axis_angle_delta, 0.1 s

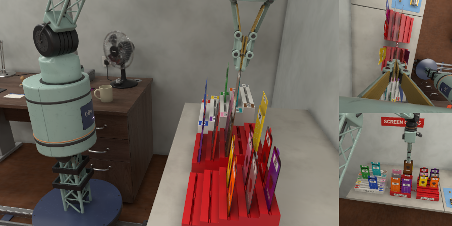R 794 -355 351, -5 0 -100, -100 0 5, 0. Base. Camera 730 -1137 535, -16 90 -40, 99 17 0

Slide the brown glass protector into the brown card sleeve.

position: -0.1 0.0 -3.6; rotation: -0.22 -0.97 -0.03 0.2
